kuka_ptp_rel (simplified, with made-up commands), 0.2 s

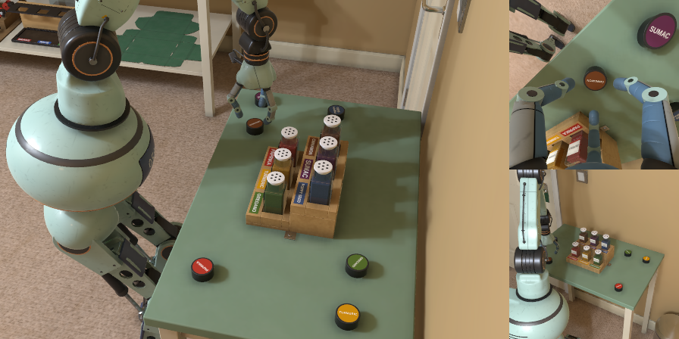R joints -18 22 131 -9 20 17, 322 110 65, 0 -1 -100, 99 16 0, 66, tips 0 -41 147, 35 21 147, -36 20 147. Torso joints 275. Base. Camera 318 -1093 954, 0 74 -67, 100 0 0

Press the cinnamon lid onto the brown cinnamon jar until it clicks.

PTP_REL {A1 -0.30, A2 0.37, A3 0.01, A4 -0.40, A5 -0.33, A6 1.22}
